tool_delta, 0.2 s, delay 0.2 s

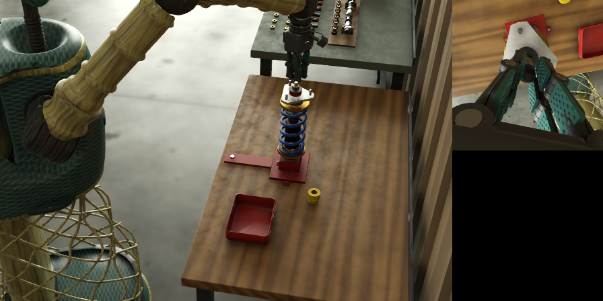R 211 1112 1761, 0 100 0, -66 0 -76, 17. Base. Camera 1490, 0 63 78, 100 0 0

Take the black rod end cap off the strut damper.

R484540480500500503483
